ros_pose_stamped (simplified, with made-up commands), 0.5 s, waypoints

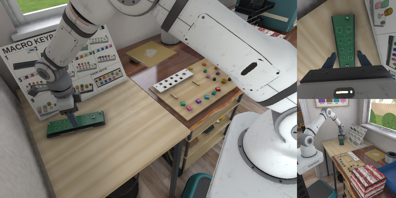R 685 111 50, 1 0 -100, 72 -70 1, 69. Base. Camera 202 366 577, 37 -61 -70, -87 -49 -4
pose: {position: {x: 0.6853, y: 0.1110, z: 0.0499}, orientation: {x: 0.921, y: 0.389, z: 0.006, w: 0.004}}
gripper: {position: 0.0687}
base: {forward: 0.0000, left: 0.0000, turn_left: 0.000}

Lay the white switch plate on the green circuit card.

pose: {position: {x: 0.6061, y: -0.0287, z: 0.0719}, orientation: {x: 0.894, y: 0.447, z: 0.004, w: 0.001}}
base: {forward: 0.0001, left: 0.0000, turn_left: 0.000}
